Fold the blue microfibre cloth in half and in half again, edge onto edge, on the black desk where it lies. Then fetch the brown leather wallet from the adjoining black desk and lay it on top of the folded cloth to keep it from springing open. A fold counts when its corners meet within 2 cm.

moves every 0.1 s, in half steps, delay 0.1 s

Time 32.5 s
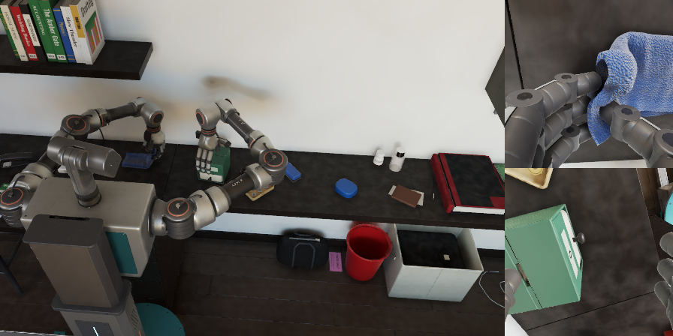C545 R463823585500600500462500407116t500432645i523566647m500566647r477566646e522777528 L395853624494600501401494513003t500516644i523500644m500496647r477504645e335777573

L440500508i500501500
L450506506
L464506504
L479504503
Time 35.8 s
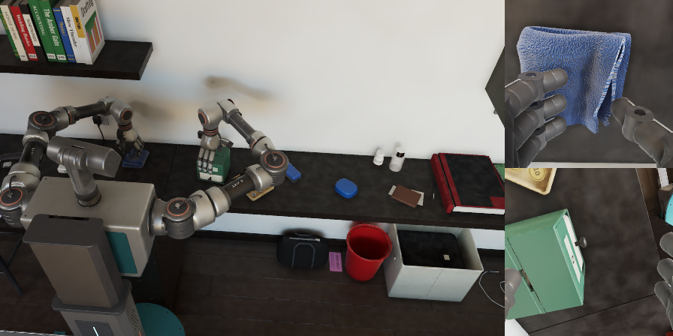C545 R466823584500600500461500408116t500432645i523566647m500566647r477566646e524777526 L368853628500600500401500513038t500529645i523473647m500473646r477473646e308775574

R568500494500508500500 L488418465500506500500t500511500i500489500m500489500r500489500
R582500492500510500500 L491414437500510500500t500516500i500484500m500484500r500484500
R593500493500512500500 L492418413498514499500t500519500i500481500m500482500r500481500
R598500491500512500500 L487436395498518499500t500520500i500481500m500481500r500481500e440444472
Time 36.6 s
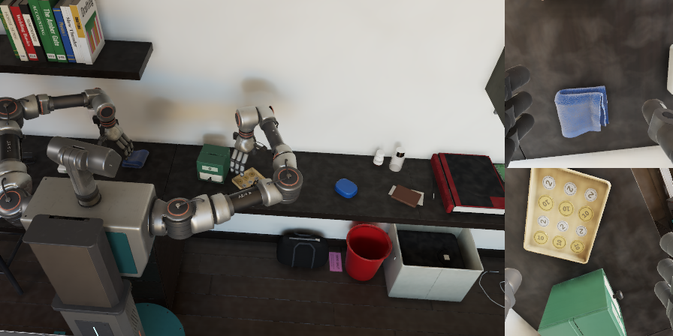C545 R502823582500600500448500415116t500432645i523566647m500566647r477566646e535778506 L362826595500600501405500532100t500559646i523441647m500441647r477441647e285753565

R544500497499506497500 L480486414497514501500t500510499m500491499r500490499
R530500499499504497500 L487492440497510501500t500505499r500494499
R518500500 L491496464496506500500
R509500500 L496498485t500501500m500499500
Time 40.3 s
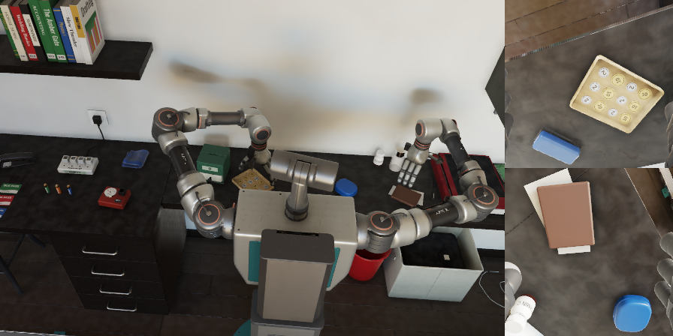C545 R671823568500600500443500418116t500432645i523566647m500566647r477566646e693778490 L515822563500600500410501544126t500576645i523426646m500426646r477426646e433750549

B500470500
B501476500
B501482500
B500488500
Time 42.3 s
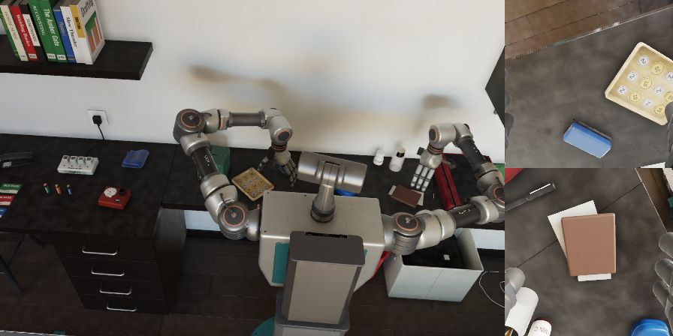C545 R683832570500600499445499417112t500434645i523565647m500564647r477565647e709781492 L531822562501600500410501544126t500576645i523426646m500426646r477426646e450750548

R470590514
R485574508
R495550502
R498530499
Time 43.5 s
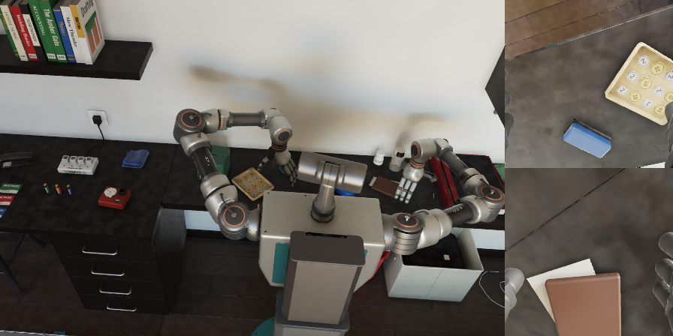C545 R673855575499600499446499416113t500434645i523565647m500565647r477565647e705789499 L531822562501600500410501544126t500576645i523426646m500426646r477426646e450750548

R455500531
R470500521501498498500e484496528
R486500511
hold
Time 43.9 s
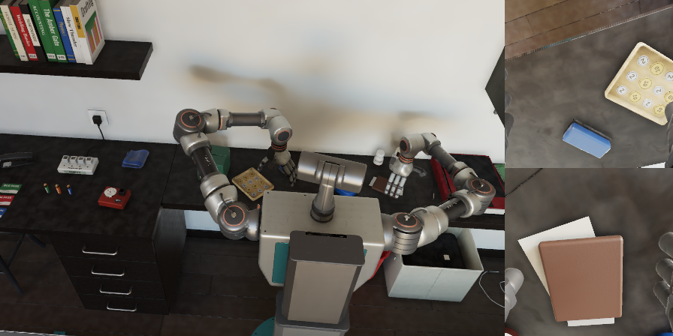C545 R664855582500600499448499415114t500433645i523565647m500565647r477565647e700789508 L531822562501600500410501544126t500576645i523426646m500426646r477426646e450750548

hold
R496502504
R487506509499500502500
R476512517
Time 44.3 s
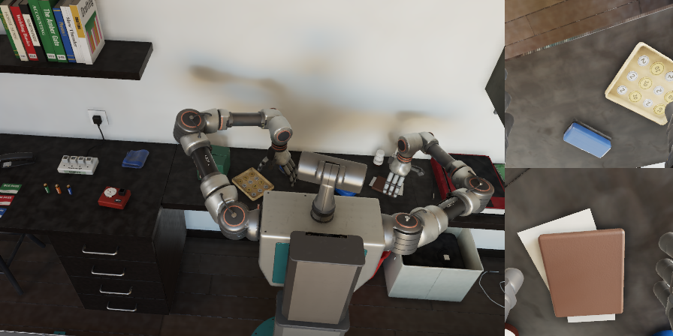C545 R663855583500600499448499415114t500433645i523565647m500565647r477565647e700790509 L531822562501600500410501544126t500576645i523426646m500426646r477426646e450750548

R466516523t500503500i500498500m500497500r500497500
R472526520500498500500t500505500i500495500m500495500r500495500
R483534512r500495500
R496530504i500495500m500495500r500495500
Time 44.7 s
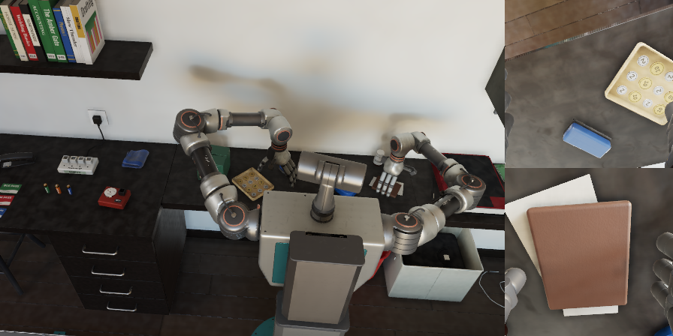C545 R657861587499600499449498414106t500437645i523561647m500561647r477561647e695793515 L531822562501600500410501544126t500576645i523426646m500426646r477426646e450750548

R500520500t500502500i500495500m500495500r500495500
Ri500495500m500495500r500495500
R500502500t500502500
Rt500503500
Rt500504500i500495500m500495500r500495500
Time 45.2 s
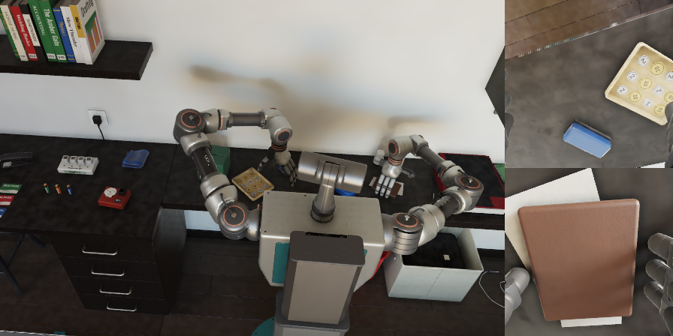C545 R657864587499600499449499414099t500439645i523556647m500556647r477556646e695794515 L531822562501600500410501544126t500576645i523426646m500426646r477426646e450750548

Rt500503500m500495500r500495500
Rt500499500i500495500m500495500r500495500
Ri500495500m500495500r500495500
Ri500495500m500495500r500495500
Ri500495500m500495500r500495500
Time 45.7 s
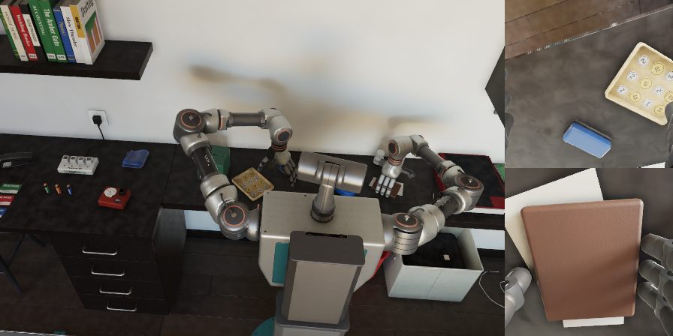C545 R657864587499600499449499414092t500440645i523550647m500549647r477549646e695794515 L531822562501600500410501544126t500576645i523426646m500426646r477426646e450750548

Ri500495500m500495500r500495500
Ri500495500m500495500r500495500
Ri500495500m500495500r500495500
Ri500501500m500499500r500495500
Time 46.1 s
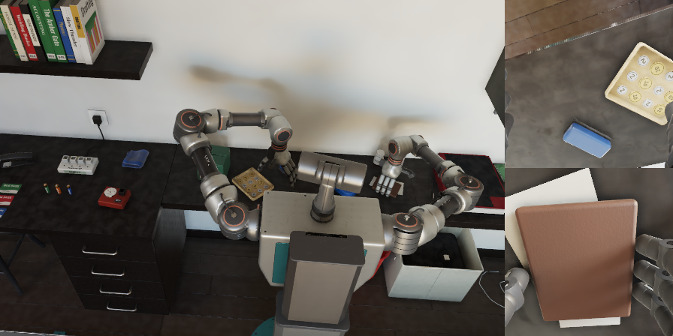C545 R657864587499600499449499414089t500438645i523545647m500545647r477545646e695794515 L531822562501600500410501544126t500576645i523426646m500426646r477426646e450750548

Rt500510500i500499500r500499500
Rt500515500i500498500m500498500r500499500
Rt500518500i500495500m500495500r500496500
Rt500512501
Rt500513501i500493500m500493500r500493500
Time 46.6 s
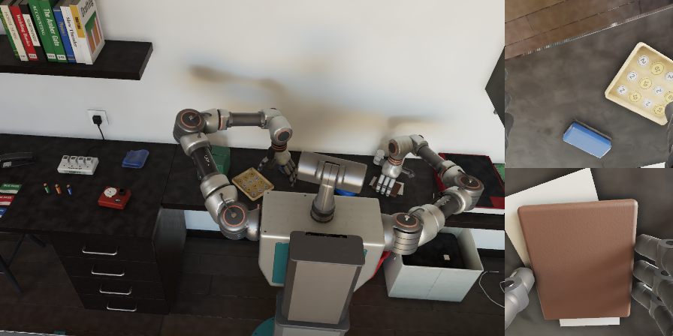C545 R657863587499600499449499414082t500444645i523545647m500544647r477544646e695794515 L531822562501600500410501544126t500576645i523426646m500426646r477426646e450750548

Rt500514501i500492500m500492500r500492500
Rt500515500
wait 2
R500492500
R500476500
R500450500
R497430501
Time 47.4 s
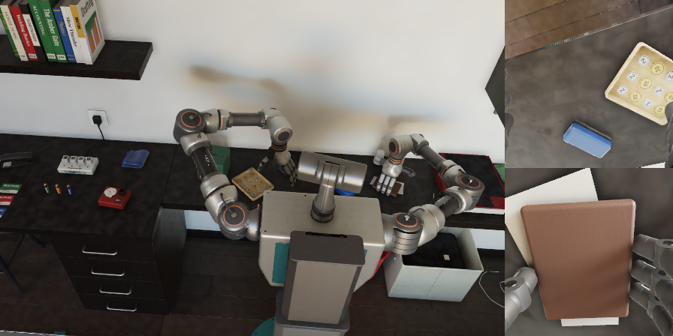C545 R657861587499600499449499414078t500447645i523543647m500542647r477542647e695793515 L531822562501600500410501544126t500576645i523426646m500426646r477426646e450750548

R488418501
R477414502500504500500
R460422504500520500500
R443432507500536500500
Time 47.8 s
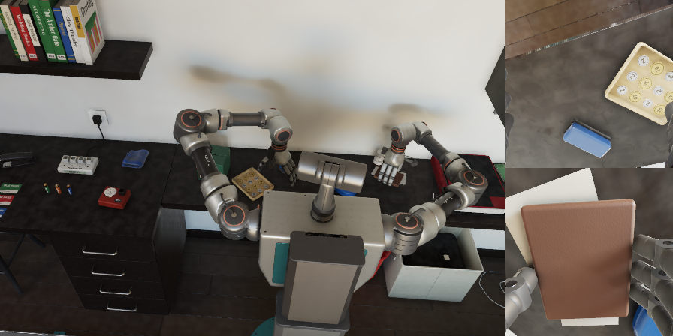C545 R653842587499600499446499416078t500447645i523543647m500542647r477542647e694785517 L531822562501600500410501544126t500576645i523426646m500426646r477426646e450750548

R426444510498548499500
R412454510498552499500e459474547
R405464511500554500500e454482547
R400472513500554500500e445488551
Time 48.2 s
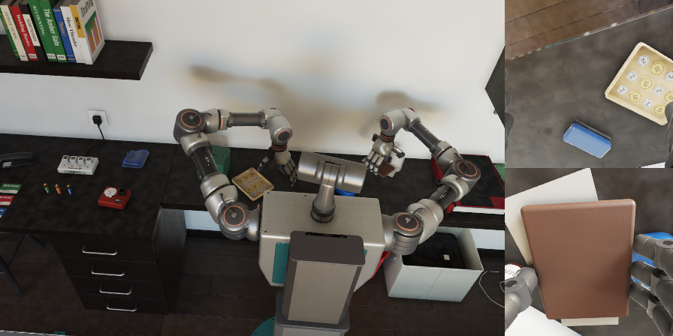C545 R639831589499600499423499437078t500447645i523543647m500542647r477542647e688781524 L531822562501600500410501544126t500576645i523426646m500426646r477426646e450750548

R388480513500552500500
R379486513500548500500
R375492513500548500500
R377496514502548501500
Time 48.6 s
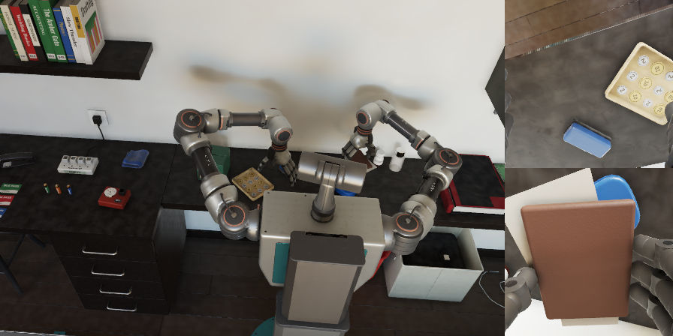C545 R614827592500600499404500471078t500447645i523543647m500542647r477542647e674779536 L531822562501600500410501544126t500576645i523426646m500426646r477426646e450750548

R384500513502544501500
R394500512502538501500
R422500508500528500500
R453500504499518502500
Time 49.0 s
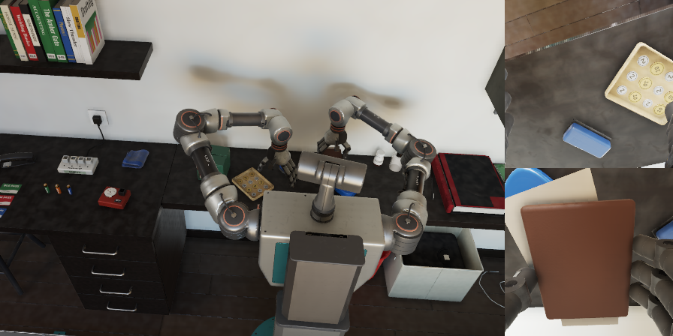C545 R588826595500600500400500505078t500447645i523543647m500542647r477542647e655779546 L531822562501600500410501544126t500576645i523426646m500426646r477426646e450750548

R481500502501510503500
hold
hold
R500500500
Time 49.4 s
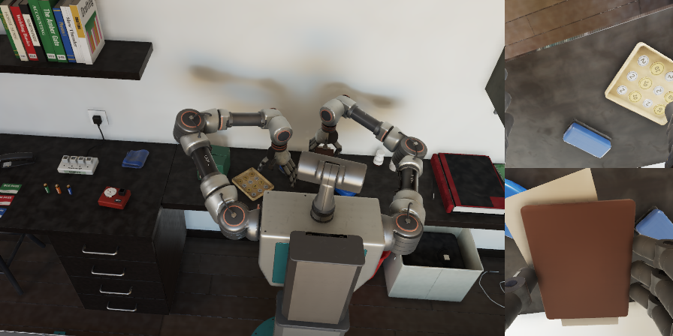C545 R582826596499600500401499514078t500447645i523543647m500542647r477542647e650779547 L531822562501600500410501544126t500576645i523426646m500426646r477426646e450750548

hold
B500503500
B500508500
B499514500
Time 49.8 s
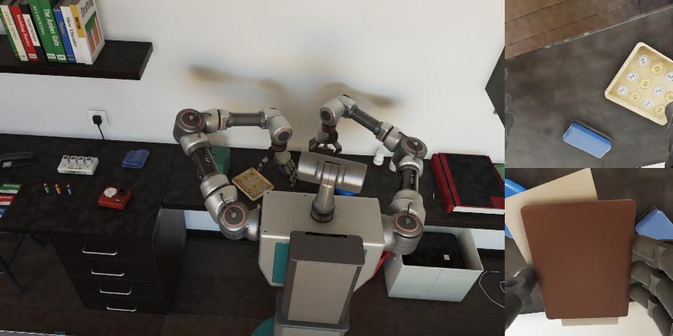C545 R582826596499600500401499513078t500447645i523543647m500542647r477542647e649779547 L531822562501600500410501544126t500576645i523426646m500426646r477426646e450750548

B499519500
B500525500
B500530500
B500535500
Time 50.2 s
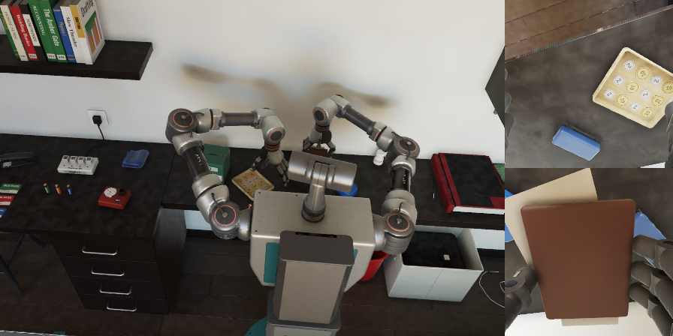C545 R574826596499600500401499513078t500447645i523543647m500542647r477542647e641779548 L523822563501600500410501544126t500576645i523426646m500426646r477426646e442750549

B499540500
B499545500
B500549499
B499553499
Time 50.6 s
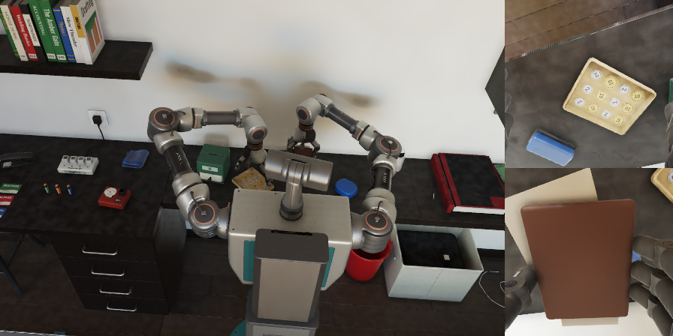C545 R557826597499600500401499513078t500447645i523543647m500542647r477542647e624779549 L506822564501600500410501544126t500576645i523426646m500426646r477426646e424750550

R499500502 B499556500
B499560500
B499563500
B499566500
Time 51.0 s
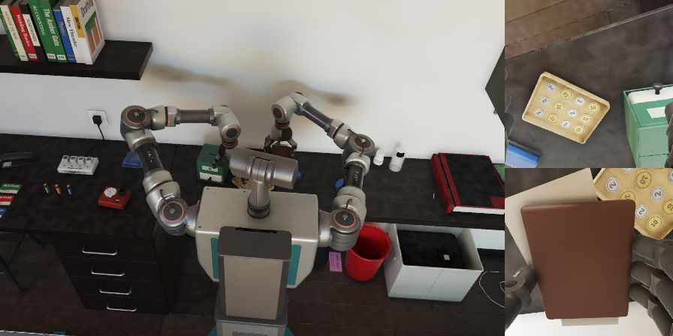C545 R532826599499600500401499514078t500447645i523543647m500542647r477542647e599779551 L481822566501600500410501544126t500576645i523426646m500426646r477426646e400750552

B499568500
B499570499
B499571499
B499572500
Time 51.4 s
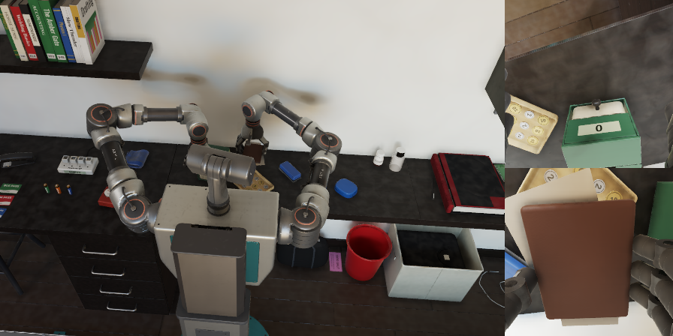C545 R498826602499600500401499514078t500447645i523543647m500542647r477542647e561779553 L447822568501600500410501544126t500576645i523426646m500426646r477426646e362750555

B498572500
B499572500
B499572500
B498572499
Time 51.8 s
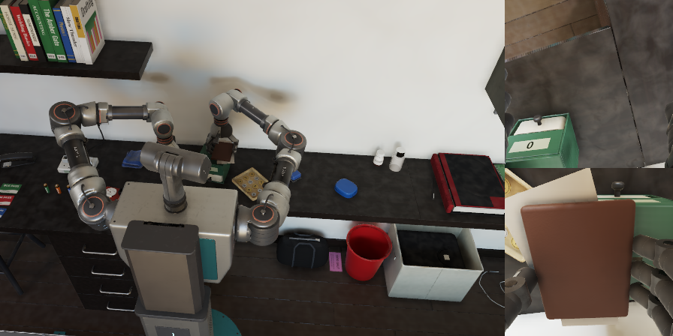C545 R470826603499600500401499514078t500447645i523543647m500542647r477542647e537779555 L419822570501600500410501544126t500576645i523426646m500426646r477426646e338750556

B499571499
B499569500
B499566500
B499564500
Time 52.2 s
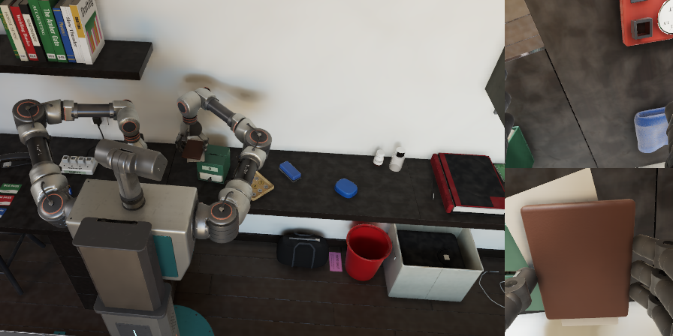C545 R435826606499600500401499514078t500447645i523543647m500542647r477542647e499779558 L384822573501600500410501544126t500576645i523426646m500426646r477426646e300750559

B498561500
B499558500
B500555499
B499551499
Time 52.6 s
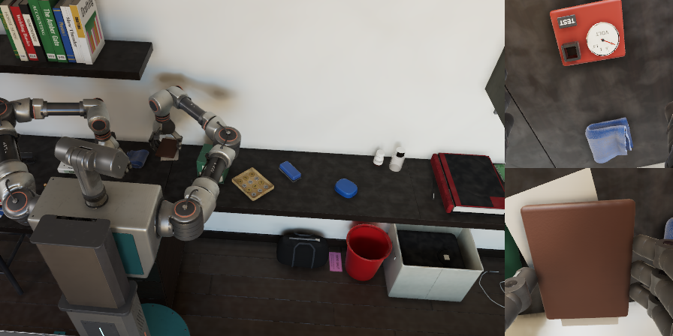C545 R412826608499600500401499514078t500447645i523543647m500542647r477542647e479779559 L361822574501600500410501545126t500576645i523426646m500426646r477426646e280750561

B498546500
B499542500
B500537500
B499532500
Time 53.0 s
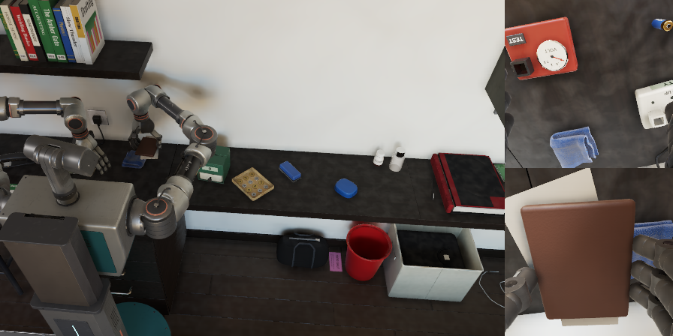C545 R391826609499600500401499514078t500447645i523543647m500542647r477542647e458779560 L340822576501600500411501545126t500576645i523426646m500426646r477426646e259750562

B499527500
B500522500
B500516500
B500510500
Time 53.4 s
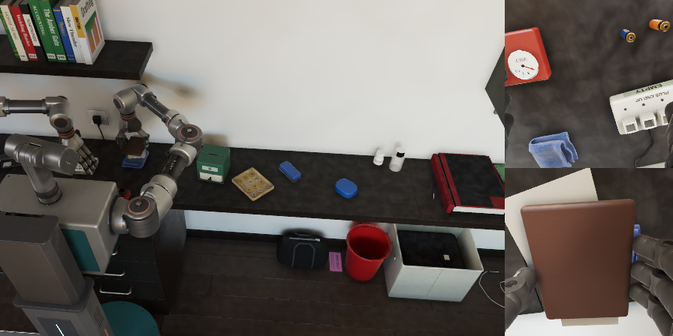C545 R378826610499600500401499514078t500447645i523543647m500542647r477542647e444779561 L326822577501600500411501545126t500576645i523426646m500426646r477426646e245750563

B500505500
hold
hold
hold
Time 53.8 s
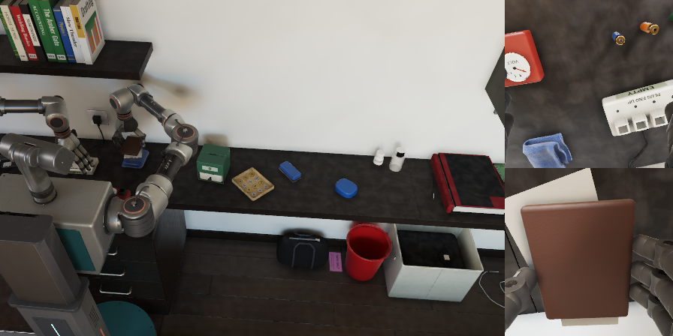C545 R376826610499600500401499514078t500447645i523543647m500542647r477542647e443779562 L325822577501600500411501545126t500576645i523426646m500426646r477426646e244750563

hold
R498510508
R496522516
R492542530
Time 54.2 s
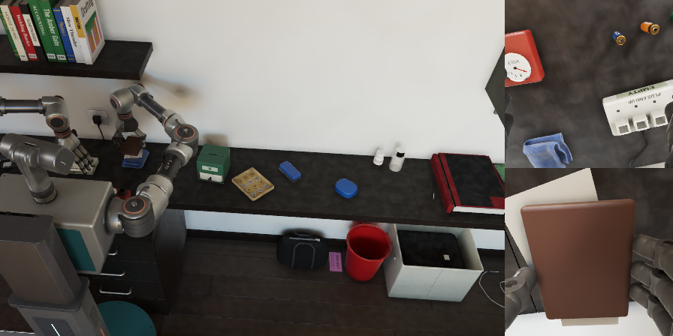C545 R376827611499600500401499514078t500447645i523543647m500542647r477542647e443779562 L325822577501600500411501545126t500576645i523426646m500426646r477426646e244750563

R487562545500498500500
R483576552
R484580550
R485572530
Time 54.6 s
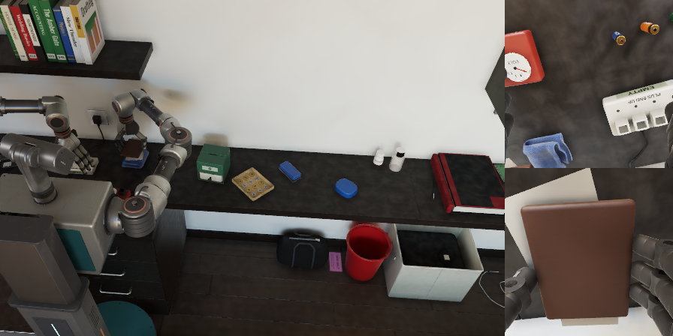C545 R373840620499600499401499513078t500447645i523543647m500542647r477542647e435785564 L325822577501600500411501545126t500576645i523426646m500426646r477426646e244750563

R485560513
R487544504
R487532503
R490524502
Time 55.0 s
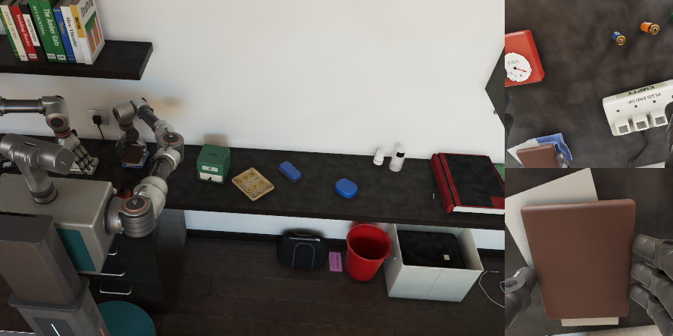C545 R370853624499600499401499513078t500447645i523543647m500542647r477542647e428791564 L325822577501600500411501545126t500576645i523426646m500426646r477426646e244750563

R491520500
R494514499
R497510501t500510501i500494500m500495500r500495500
R497504501t500503500i500498500m500498500r500498500
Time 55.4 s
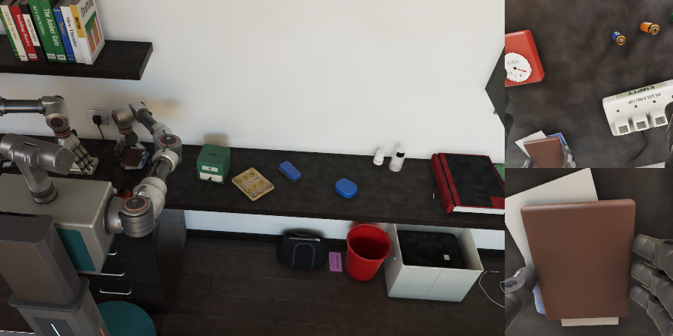C545 R368858624499600500401499513078t500447645i523543647m500542647r477542647e426793564 L325822577501600500411501545126t500576645i523426646m500426646r477426646e244750563

Rt500499500i500501500m500501500r500501500
R497500501t500499500i500502500m500502500r500502500
R496500500t500499500i500502500m500502500r500502500
Rt500498500i500503500m500503500r500503500
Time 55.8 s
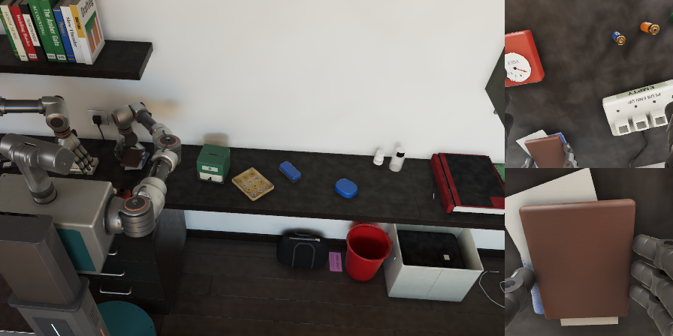C545 R368858624499600500401499513081t500445644i523544647m500544647r477543647e425794564 L325822577501600500411501545126t500576645i523426646m500426646r477426646e244750563

R496500500t500496500i500507500m500507500r500507500
Rt500490500i500513500m500513500r500514500
R497500501t500489500i500512500m500513500r500513500
Rt500493500
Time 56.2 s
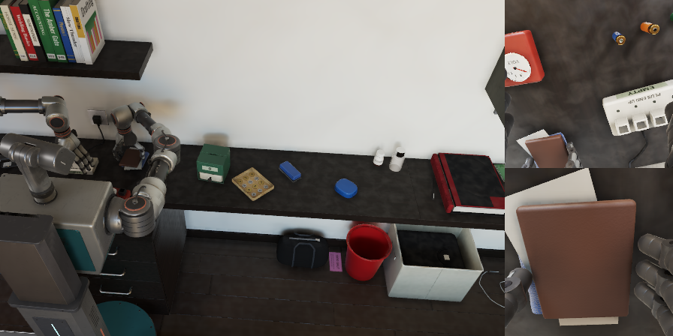C545 R367858624499600500401499513092t500440645i523551647m500550647r477550647e424794564 L325822577501600500411501545126t500576645i523426646m500426646r477426646e244750563

Rt500500501
Rt500505501
hold
R500498500t500501500i500503500m500502500r500503500
R500492500t500494500i500509500m500508500r500508500
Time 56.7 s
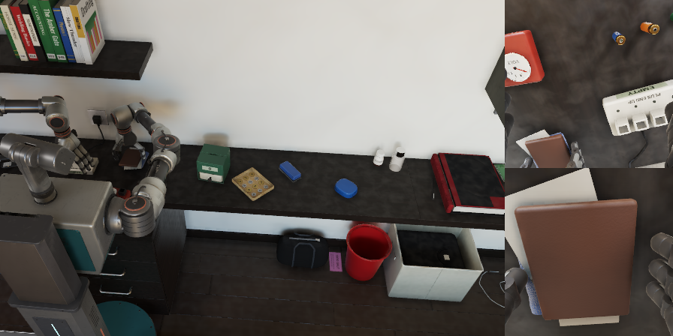C545 R367858625499600500401499513104t500438645i523558647m500559647r477559647e424794564 L325822577501600500411501545126t500576645i523426646m500426646r477426646e244750563

R498482499t500490500i500512500m500511500r500512500
R498464499
R501446498
R503432490r500501500
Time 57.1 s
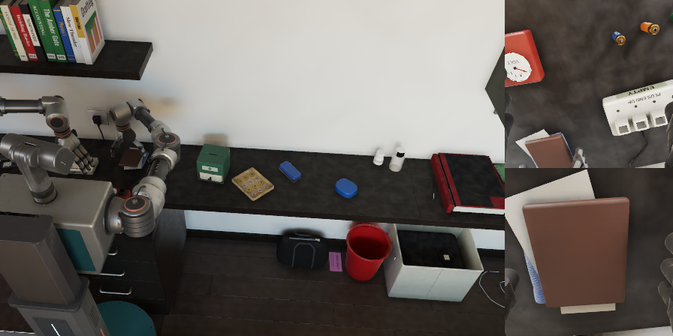C545 R367852624499600500401499513123t500429645i523570647m500570647r477570647e425791565 L325822577501600500411501545126t500576645i523426646m500426646r477426646e244750563

R505426476
R512426450
R515432429
R517442426
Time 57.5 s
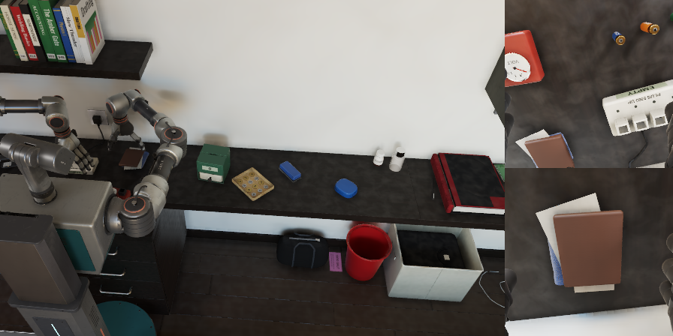C545 R368836616499600501401499513125t500428645i523571647m500570647r477571647e432784564 L325822577501600500411501545126t500576645i523426646m500426646r477426646e244750563

R515456434
R510470453
R505484471
R503494486
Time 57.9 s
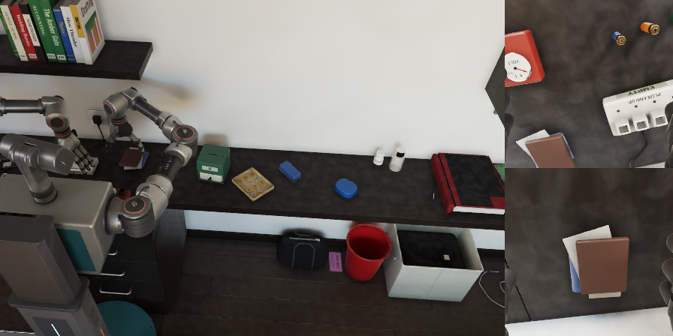C545 R371827604499600501401499513125t500428645i523571647m500570647r477571647e442780562 L325822577501600500411501545126t500576645i523426646m500426646r477426646e244750563

hold
R500500500
hold
hold
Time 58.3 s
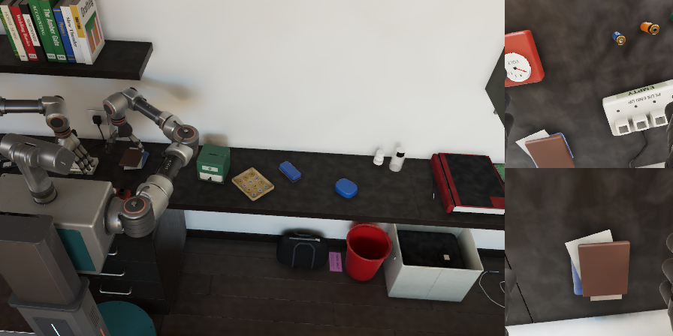C545 R371827603499600500401499513125t500428645i523571647m500570647r477571647e443779562 L325822577501600500411501545126t500576645i523426646m500426646r477426646e244750563

hold
hold
hold
hold
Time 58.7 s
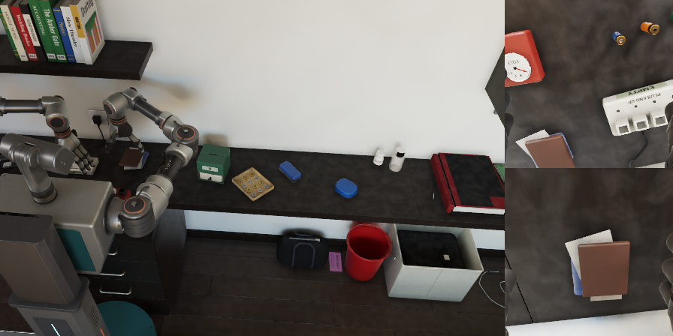C545 R371827603499600500401499513125t500428645i523571647m500570647r477571647e443780562 L325822577501600500411501545126t500576645i523426646m500426646r477426646e244750563

done
